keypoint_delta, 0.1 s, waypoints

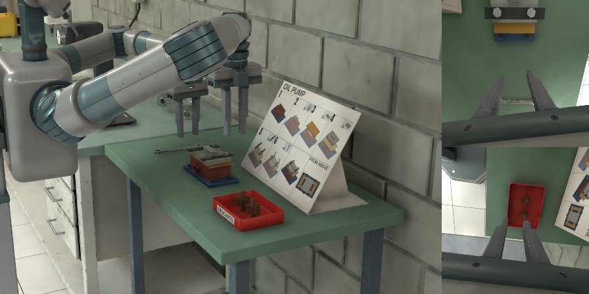R 33 513 1697, 0 100 0, 91 0 41, 30. L -108 660 2160, 0 100 0, -82 0 -57, 45. Camera 756, 0 31 95, 100 0 0

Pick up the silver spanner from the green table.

R500500499500500502500500502 L479517562542500471456500525
